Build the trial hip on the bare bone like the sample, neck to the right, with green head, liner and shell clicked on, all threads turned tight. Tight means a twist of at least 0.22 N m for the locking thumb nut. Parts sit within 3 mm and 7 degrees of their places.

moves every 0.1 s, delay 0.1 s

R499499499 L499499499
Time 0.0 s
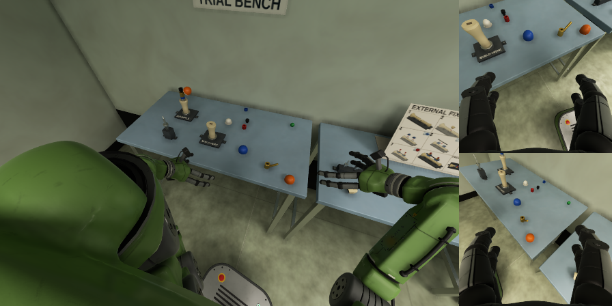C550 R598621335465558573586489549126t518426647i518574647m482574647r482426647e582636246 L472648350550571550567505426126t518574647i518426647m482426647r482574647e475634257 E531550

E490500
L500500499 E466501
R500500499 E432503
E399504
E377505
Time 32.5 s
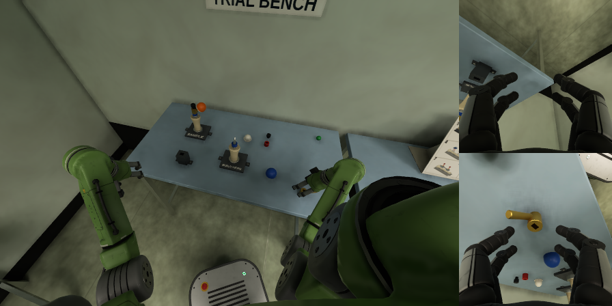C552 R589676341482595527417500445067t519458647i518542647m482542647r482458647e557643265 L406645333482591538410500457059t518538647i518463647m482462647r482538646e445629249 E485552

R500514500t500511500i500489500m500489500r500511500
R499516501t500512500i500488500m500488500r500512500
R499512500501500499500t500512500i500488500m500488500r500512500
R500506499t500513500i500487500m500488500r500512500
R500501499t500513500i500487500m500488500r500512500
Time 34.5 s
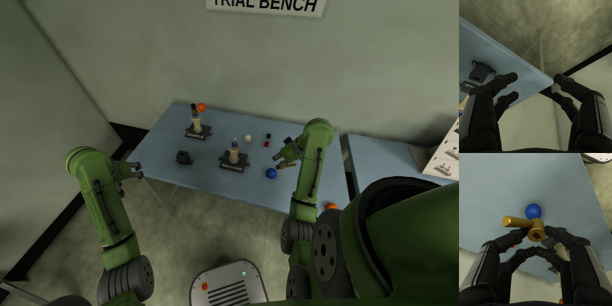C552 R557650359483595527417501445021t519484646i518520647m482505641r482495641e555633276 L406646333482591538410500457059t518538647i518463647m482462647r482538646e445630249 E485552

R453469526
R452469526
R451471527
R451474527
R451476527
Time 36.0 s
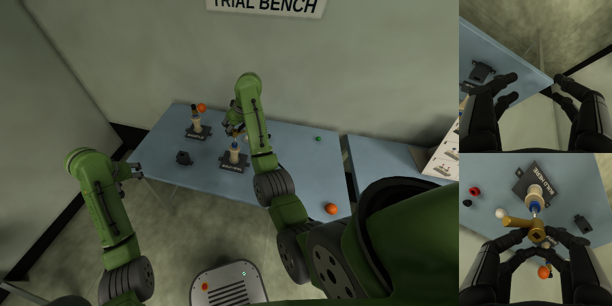C552 R508632386482595527417501444021t519484646i518520647m482505641r482495641e537613306 L406647332482591538410500457059t518538647i518463647m482462647r482538646e446630249 E485552

hold
hold
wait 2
Rt499532482i501452469
R501498498
hold
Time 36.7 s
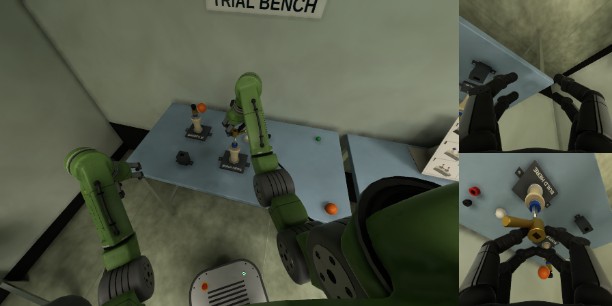C552 R508632386482594527417501444021t519484646i518520647m482505641r482495641e537613305 L406647332482591538410500457059t518538647i518463647m482462647r482538646e446630249 E485552

hold
hold
R501509500496498499500 Le499505504
R502518501492496497500
R502522501
R501520500498499499500
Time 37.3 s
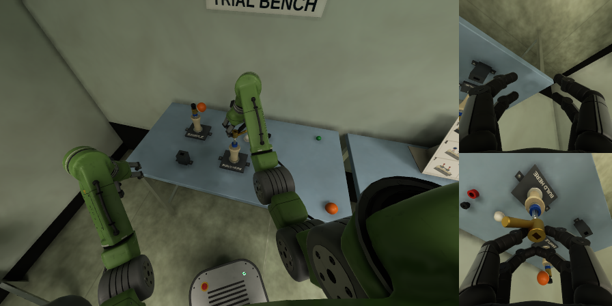C552 R509634386484596522418499442021t518484646i518520647m482505641r482495641e537611308 L406645332482591538410500457059t518538647i518463647m482462647r482538646e445630250 E485552

R501521498
R501519497
R500515498
R500510499
R500505499
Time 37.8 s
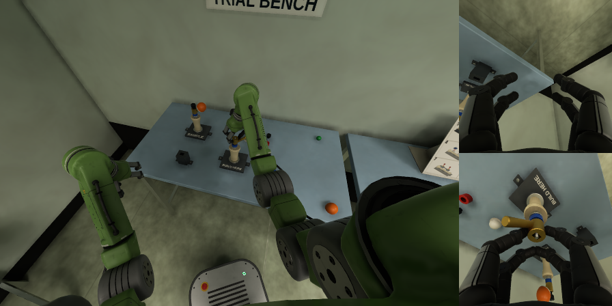C552 R509645386484597520419499442021t518484646i518520647m482505641r482495641e537616306 L406645332482591538410500457059t518538647i518463647m482462647r482538646e445630250 E485552

hold
hold
Rt500525488i500461480m500477486r500523486
R501496499t500509497i500485495m500491496r500509496
R501486500t500499500i500500501m500500501r500500501
R502474502499501500500t500499500i500501500m500501500r500499500
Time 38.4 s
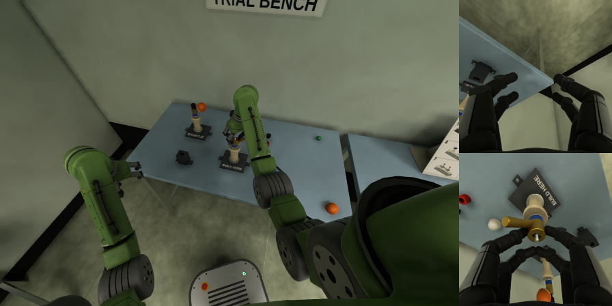C552 R509645386484597520419499442022t518483647i518521647m482505642r482494642e537617306 L406645332482591538410500457059t518538647i518463647m482462647r482538646e445630250 E485552

R507465509498503499500t500499499i500501499m500501499r500499499
R514464518496505498500t500498499i500501499m500501499r500498499
R525481529495507498500t500495500i500504499m500508501r500492501
R533504535494508498500t500489501i500510500m500518503r500483503
R541526530494510497500t500485501i500514500m500524504r500477504
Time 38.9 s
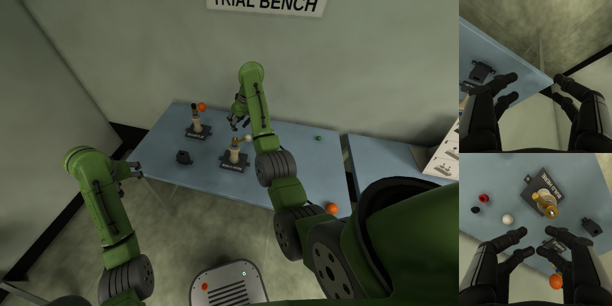C552 R516633396488598514414497448030t518478646i518525647m482511643r482489643e538603316 L406645333482591538410500457059t518538647i518463647m482462647r482538646e446630250 E485552

R545539519494511496500t500482500i500517500m500526503r500475503e516507517 Le500499501
R546547503494511496500t500488500i500511500r500481502
R545548492495510496500i500505500m500511501
R543548485496509496500m500505500
R540546483496508496500 L500499498
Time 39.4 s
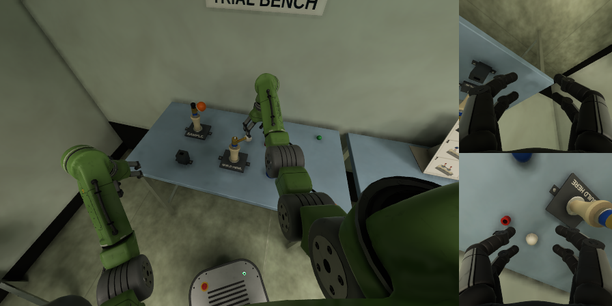C552 R539653401496600504406498465065t518460647i518541647m482539647r482461647e545605323 L406644332482591538410500457059t518538647i518463647m482462647r482538646e445629249 E485552

R533536487497506497500r500499500
R525526492498504498500r500499500
R513514496
hold
hold
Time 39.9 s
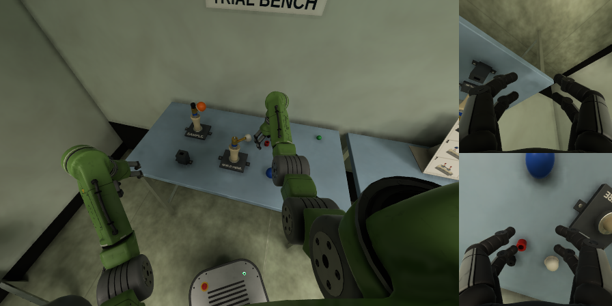C552 R552668397500600500404500473065t518459647i518541647m482541646r482460647e551613319 L406644332482591538410500457059t518538647i518463647m482462647r482538646e445629249 E485552

hold
hold
hold
R499499499
hold
hold
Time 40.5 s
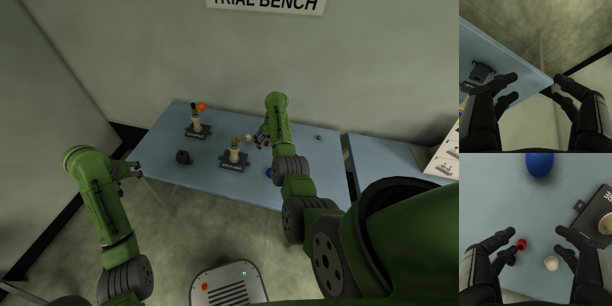C552 R551668397500600500404500473065t518459647i518541647m482541646r482459647e551613319 L406644332482591538410500457059t518538647i518463647m482462647r482538646e445629249 E485552

hold
B503498500
B511494500
B523487500
B535480499
B544476499
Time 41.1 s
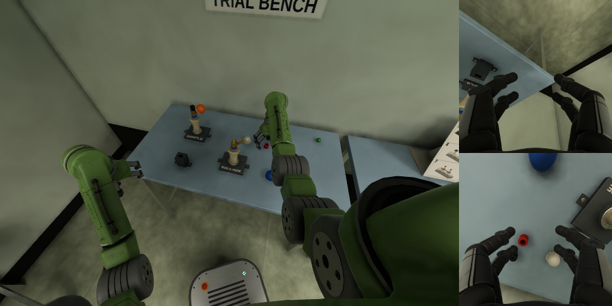C551 R552667398500600501404500473065t518459647i518541647m482541646r482459647e551613321 L406644334482590539410501457059t518538647i518463647m482462647r482538646e445629251 E485552

B547474499
B546474499
B541477499
B533482499
B522488500
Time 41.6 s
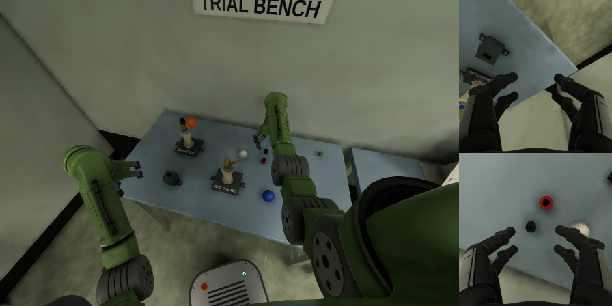C552 R551669395500600500404500473065t518459647i518541647m482541646r482459647e550613315 L406645331482591538410500457059t518538647i518463647m482462647r482538646e444629245 E485552

hold
hold
hold
hold
hold
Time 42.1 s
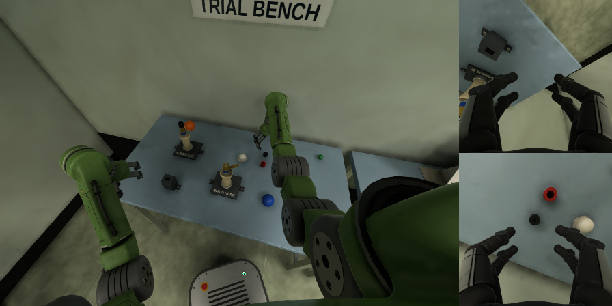C552 R552667397500600501404500473065t518459647i518541647m482541646r482459647e551613320 L406644332482590539410500457059t518538647i518463647m482462647r482538646e446629250 E485552

hold
hold
hold
hold
hold
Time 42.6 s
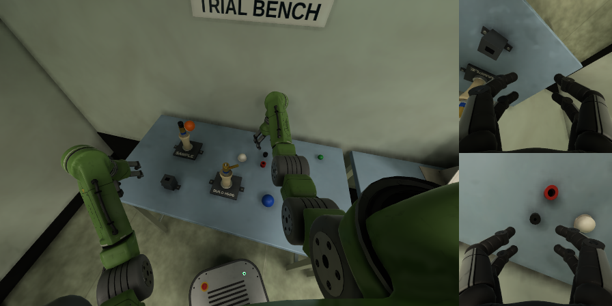C552 R551668396500600500404500473065t518459647i518541647m482541646r482459647e551613319 L406645332482591538410500457059t518538647i518463647m482462647r482538646e445629249 E485552

hold
R500507499
R501516499
R502519498
R501517498
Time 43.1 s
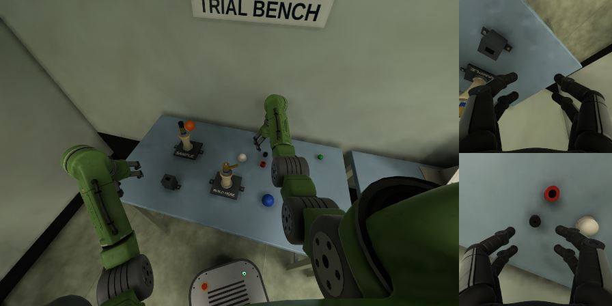C552 R552672396500600500404500473065t518459647i518541647m482541646r482459647e551614319 L406644332482591538410500457059t518538647i518463647m482462647r482538646e445629249 E485552

R500516498
R500514498
R500508498
hold
hold
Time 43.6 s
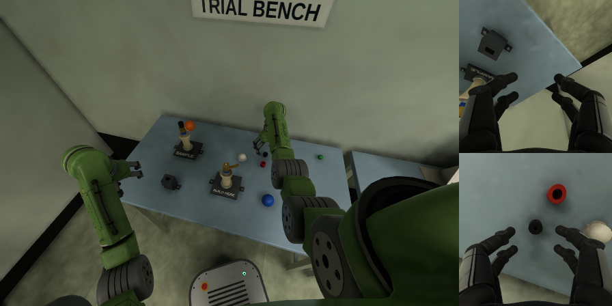C552 R552679396500600500404500473065t518459647i518541647m482541646r482459647e551616319 L406644332482591538410500457059t518538647i518463647m482462647r482538646e445629249 E485552

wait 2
R500505499t500506500i500495500m500494500r500506500
R500510499500501500500t500511500i500489500m500489500r500511500
R499512499t500512500i500488500m500488500r500512500
R499509499t500512500i500488500m500488500r500512500
Rt500513500i500487500m500488500r500512500
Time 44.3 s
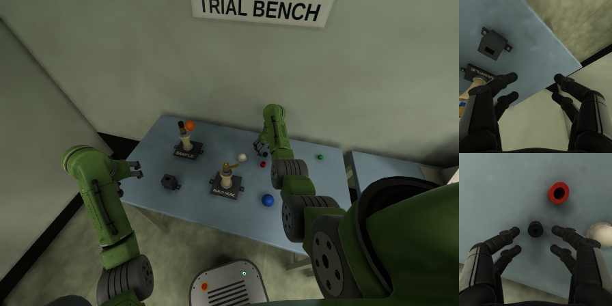C552 R552683396500600500404500473048t518469647i518532647m482532647r482468647e551617319 L406644332482591538410500457059t518538647i518463647m482462647r482538646e445629249 E485552

R500501498t500513500i500487500m500488500r500512500
Rt500511500i500487500m500488500r500513500
Rt500506500i500494500m500495500r500506500
Rt500500499i500499499m500495500r500505500
R500498499t500507497i500489496m500494498r500506497
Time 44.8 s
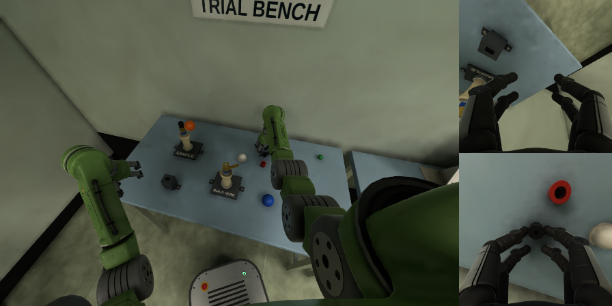C552 R552684396500600500404500473022t518483648i518520648m482516647r482484647e551617319 L406644332482591538410500457059t518538647i518463647m482462647r482538646e445629250 E485552

R498488498500497500500t500515494i500478491m500484493r500517493
R495475497500493500500t500523490i500468485m500476487r500525487
R485461492500483500500t500523489i500467484m500478488r500522488
R474453487500471500500t500523489
R464451482500460499500i500466484
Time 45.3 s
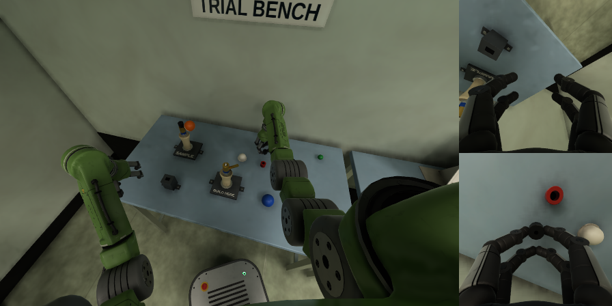C552 R549675395500600500407500462019t518484647i518519647m482506642r482495642e550616317 L406644332482591538410500457059t518538647i518463647m482462647r482538646e445629249 E485552

R458452479499453499500m500483491
R455455479499448500500
R454458479499445500500
R454462478499444500500
R453464478498444500500
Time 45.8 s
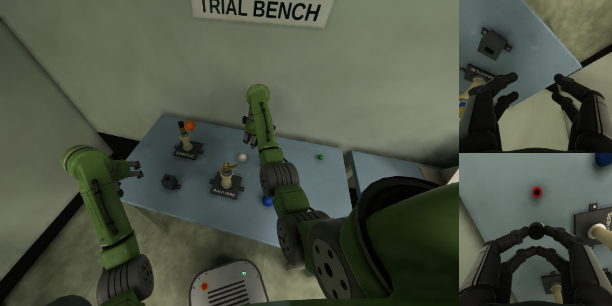C552 R528651385500600501466501406019t518484647i518519647m482506642r482495642e541613312 L406644332482591538410500457059t518538647i518463647m482462647r482538646e445629250 E485552

R452465477498444500500
R450466476499444500500
R450467475499446500500
R448468475499448500500
R448469475499453501500
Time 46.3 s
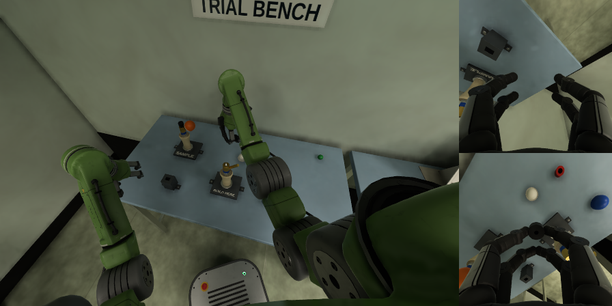C552 R503634373501600500561500421019t518484647i518519647m482506642r482495642e530599306 L406645332482591538410500457059t518538647i518463647m482462647r482538646e445629250 E485552

R450472476499459501500
R459478480500470501500e482471492 Le500501501
R469484485500480501500e486479495 Le499502501
R484491491500490501500
hold
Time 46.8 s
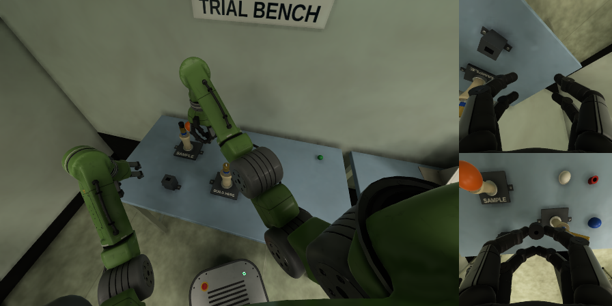C552 R480622362500600500596500474019t518484647i518519647m482506642r482495642e520585301 L406645332482591539410500457059t518538647i518463647m482462647r482538646e446630250 E485552

hold
hold
hold
hold
R502500499
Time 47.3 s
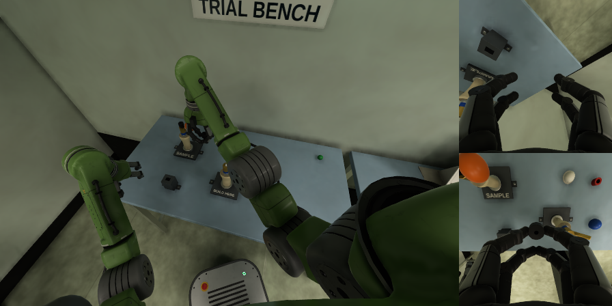C552 R479621361500600500597500477019t518484647i518519647m482506642r482495642e520585301 L406645332482591538410500457059t518538647i518463647m482462647r482538646e445630250 E485552

hold
hold
hold
B497498500
B486492500
B472483499
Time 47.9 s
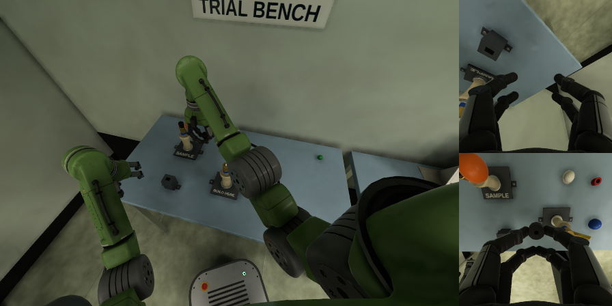C552 R479622361500600500597500477019t518484647i518519647m482506642r482495642e520585301 L406646332482591538410500457059t518538647i518463647m482462647r482538646e446630250 E485552

B460476499
B455473499
B455474499
B464479499
B477486500
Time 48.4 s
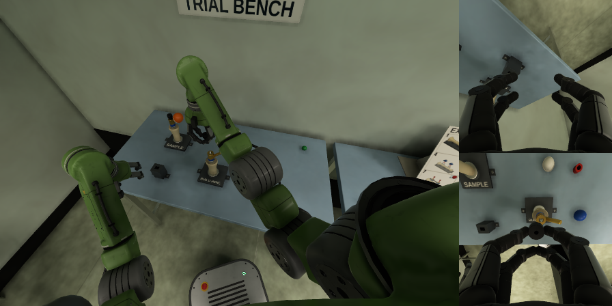C551 R479620362499600501597501477019t518484647i518519647m482506642r482495642e516585304 L406644333482590539410500457059t518538647i518463647m482462647r482538646e442631253 E485552

hold
hold
R495503505
hold
hold
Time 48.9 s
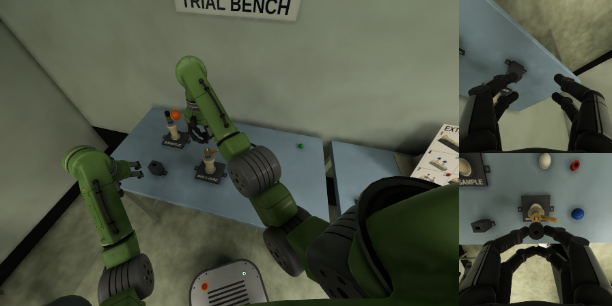C552 R479622362500600499597500477019t518484647i518519647m482506642r482495642e521585300 L407646332482591538410501457059t518538647i518463647m482462647r482538646e447630249 E485552

hold
hold
hold
hold
hold
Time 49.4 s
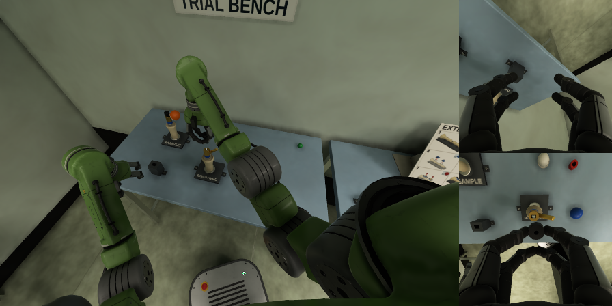C552 R479621362500600500597500477019t518484647i518519647m482506642r482495642e519585302 L406645333482591538410500457059t518538647i518463647m482462647r482538646e445630251 E485552

R498508498500504500500
R497516494500508500500
R498520494500507500500
R499518497500504500500
R500511499500502500500
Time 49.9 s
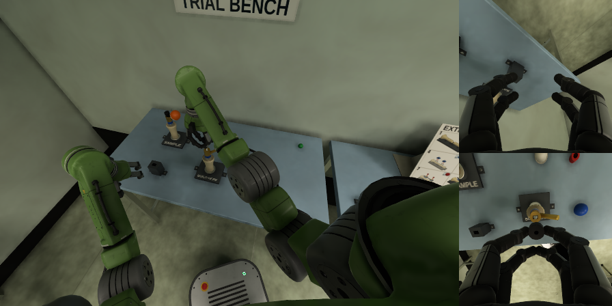C552 R478628361500600500595500469019t518484647i518519647m482506642r482495642e519589301 L406645332482591538410500457059t518538647i518463647m482462647r482538646e445630250 E485552

R501505500
hold
R501499499
hold
hold
hold
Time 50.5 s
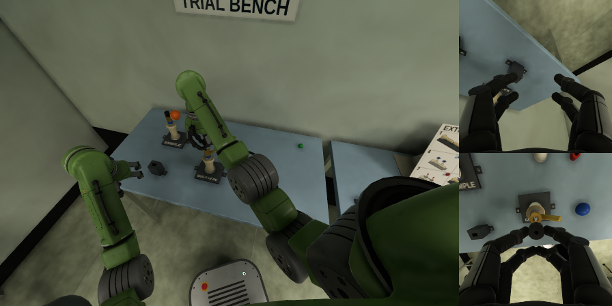C552 R478630361500600500595500467019t518484647i518519647m482506642r482495642e519591300 L406645332482591538410500457059t518538647i518463647m482462647r482538646e446630250 E485552

hold
R501509502
R502518503501500500500
R503519502
R502513500
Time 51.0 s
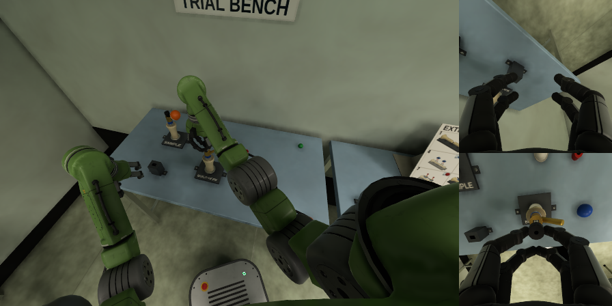C552 R478635362500600500595500467019t518484647i518519647m482506642r482495642e519594301 L406645332482591538410500457059t518538647i518463647m482462647r482538646e446630250 E485552

R501510499
R501508499
R501505499
hold
R501500499500500501500
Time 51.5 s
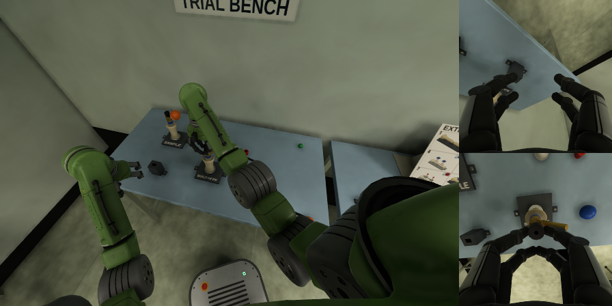C552 R478639362500600501595500467019t518484647i518519647m482506642r482495642e520599301 L406645332482591538410500457059t518538647i518463647m482462647r482538646e446630250 E485552

hold
R500500499500501500500
R499500500500509500500
R498500501500519501500
R497500502500532501500
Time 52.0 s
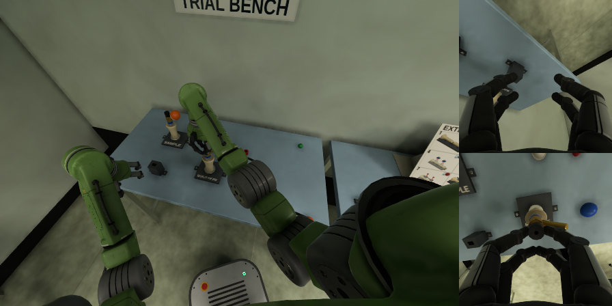C552 R477639362500600501592500460019t518484647i518519647m482506642r482495642e520598301 L406645332482591538410500457059t518538647i518463647m482462647r482538646e445630250 E485552

R496500504500543500500
R496500506500550500500
R497500507500554501500
R499500508500555501500e498490506
R501500508500556501500e498496507
